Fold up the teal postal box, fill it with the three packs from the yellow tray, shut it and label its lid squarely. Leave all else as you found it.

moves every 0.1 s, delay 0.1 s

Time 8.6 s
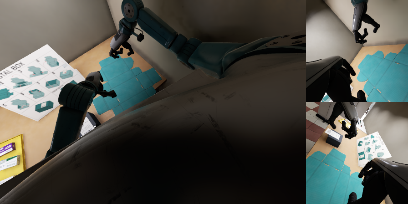C572 R461615352506600502404506474027t516517607i516577608m506544574e539583326 L440615306496599512533512406028t516482606i516424607m506456574e419601219 E468572

R500519500e500521502 L500519500e504523501
R500521501e501521502 L500520500e504524500
R500523500e501522502 L500522500e504524499
R500521500e501522502 L500521500e504524500
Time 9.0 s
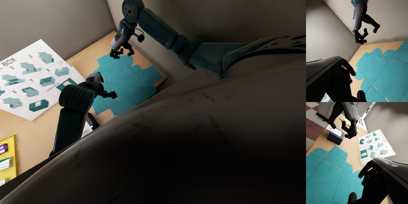C572 R461615351506600502404506474027t516517607i516577608m506544574e540582326 L441615305496599512533512406028t516482606i516424607m506456574e421601217 E468572

R500521500e501522502 L500521500e504524500
R500521500e501522502 L500522500e504524500
R500522500e501522502 L500522500e504524500
R500521500e501522502 L500521500e504524501
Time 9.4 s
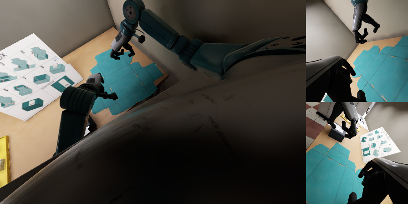C572 R462615349506600502404506474027t516517607i516577608m506544574e542582325 L442615304496599512533512406028t516482606i516424607m506456574e424602216 E468572

R500521500e501522503 L500521500e505524500
R500521500e501522503 L500521500e505524500
R500520500e501522503 L500520500e505524501
R500520500e501522503 L500520500e505524501
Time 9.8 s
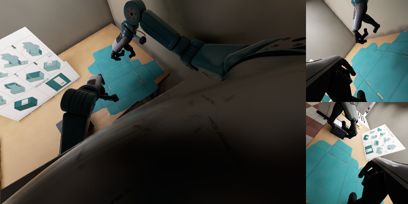C572 R463614348506600502404506474027t516517607i516577608m506544574e543584325 L443615302496599512533512406028t516482606i516424607m506456574e427604215 E468572

R500520500e501522503 L500521500e506524500
R500518500e501521504 L500518500e507524501
R500513500e501519505 L500513500e507523504
R500508500e501512504 L500508500e507516503
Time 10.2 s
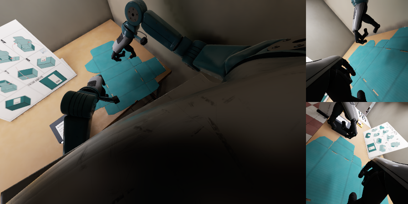C572 R464612346506600502404506474027t516517607i516577608m506544574e545583325 L444613300496599512533512406028t516482606i516424607m506456574e431605213 E468572

Re501504502 Le507507500
hold
hold
hold
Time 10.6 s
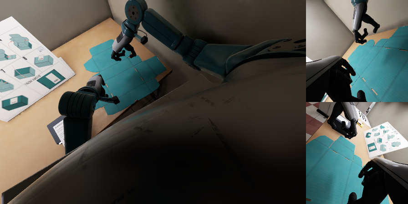C572 R464612346506600502404506474027t516517607i516577608m506544574e545583325 L444612300496599512533512406028t516482606i516424607m506456574e433606213 E468572

hold
E502502
E519490
E547470
E576448
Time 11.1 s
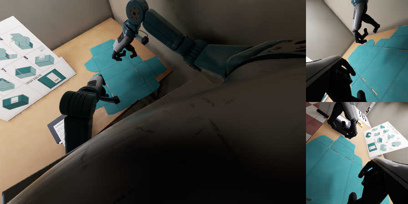C571 R469613347506600501403506478027t516517607i516577608m506544574e549584323 L447613302497599512529512405028t516482606i516424607m506456574e432606216 E470570

E590438
E583443
E555462
hold
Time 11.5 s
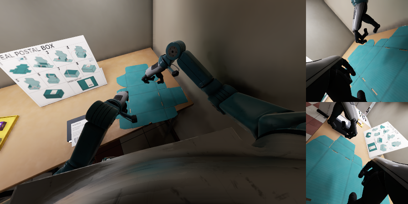C556 R510617347506600499401506514027t516517607i516577608m506544574e576588296 L474617313501599512493512401028t516482606i516424607m506456574e429610238 E491556

hold
hold
hold
hold
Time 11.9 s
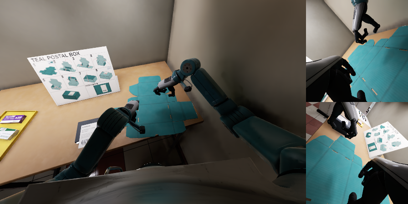C554 R517617346506600499402506520027t516517607i516577608m506544574e580589291 L479618314502599512487512402028t516482606i516424607m506456574e430611241 E494554

hold
R488503502498501501500 L502503499
R475505505496502502500 L505507497e495499501
R462508508494502503500 L507510497e493499502
R454510511493503504500 L507511496e495499500
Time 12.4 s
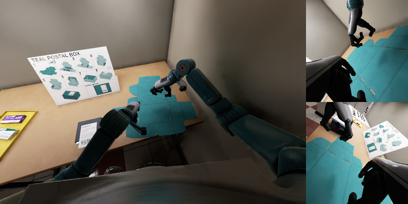C554 R508619347504600493403505522028t516517607i516577608m506544574e572588294 L481620313502599512488512402028t516482606i516424607m506456574e428611242 E494554

R452511513491504505500 L509513495e499501496
R457511513491504506500 L511515494
R478511511492503505500 L513517494
R504512508495502504500 L514518493
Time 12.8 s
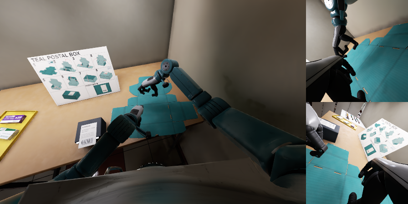C554 R492624352496598480403502526028t516517607i516577608m506544574e556583299 L485626311502599512488512402028t516482606i516424607m506456574e429611239 E494554

R528514499501500500500 L514519493
R541517490507498496500 L514518493
R538521483512496493500 L513517493
R528525480513495493500 L512516493
